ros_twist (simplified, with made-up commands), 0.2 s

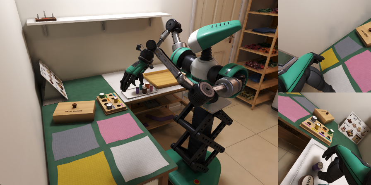R 238 -517 98, 0 1 -100, 99 -16 0, 43, tips 15 17 124, 23 76 125, 6 75 125, -10 40 66, -21 39 60. L 565 -4 376, 0 0 -100, -100 0 0, 96, tips 15 12 123, 21 -106 124, 4 -106 125, -13 -107 122, -28 -104 102. Base. Camera 992 795 815, -45 -76 -47, -86 50 0

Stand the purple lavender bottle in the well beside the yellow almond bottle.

right_twist: {linear: {x: -0.002, y: 0.001, z: -0.014}, angular: {x: 0.00, y: 0.00, z: 0.00}}
right_gripper: {position: 0.043}
right_thumb: {thumb_x: 0.000, thumb_y: 0.000, thumb_z: 0.000}
right_index: {index_x: 0.000, index_y: 0.000, index_z: 0.000}
right_middle: {middle_x: 0.000, middle_y: 0.000, middle_z: 0.000}
right_ring: {ring_x: 0.000, ring_y: 0.000, ring_z: 0.000}
right_little: {little_x: 0.000, little_y: 0.000, little_z: 0.000}
left_twist: {linear: {x: 0.000, y: 0.000, z: 0.000}, angular: {x: 0.00, y: 0.00, z: 0.00}}
left_gripper: {position: 0.096}
left_thumb: {thumb_x: 0.000, thumb_y: 0.000, thumb_z: 0.000}
left_index: {index_x: 0.000, index_y: 0.000, index_z: 0.000}
left_middle: {middle_x: 0.000, middle_y: 0.000, middle_z: 0.000}
left_ring: {ring_x: 0.000, ring_y: 0.000, ring_z: 0.000}
left_little: {little_x: 0.000, little_y: 0.000, little_z: 0.000}
cmd_vel: {linear: {x: 0.000, y: 0.000}, angular: {z: 0.00}}
